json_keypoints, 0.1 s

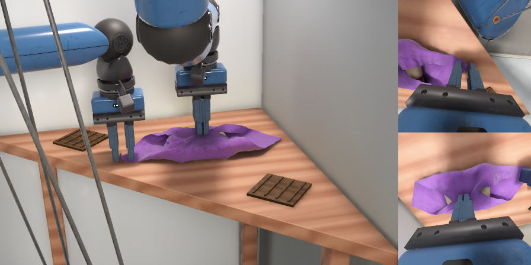R 476 2 806, 0 0 -100, -66 75 0, 2. L 354 104 773, 1 -1 -100, -66 75 -1, 18. Base. Camera -399 -599 1243, 76 53 -39, 56 -83 -3
{"right": {"points": [476.4, 2.5, 925.9, 483.5, -6.0, 805.9, 468.7, 10.5, 805.9]}, "left": {"points": [352.7, 105.0, 893.4, 341.2, 118.7, 773.2, 366.6, 89.9, 773.6]}, "base": [0.0, 0.0, 0.000]}

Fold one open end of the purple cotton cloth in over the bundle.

{"right": {"points": [477.0, 2.6, 925.6, 483.5, -4.8, 805.6, 470.2, 10.1, 805.6]}, "left": {"points": [357.3, 100.3, 890.1, 351.0, 108.1, 770.1, 364.3, 93.1, 770.1]}, "base": [-0.1, 0.1, 0.000]}
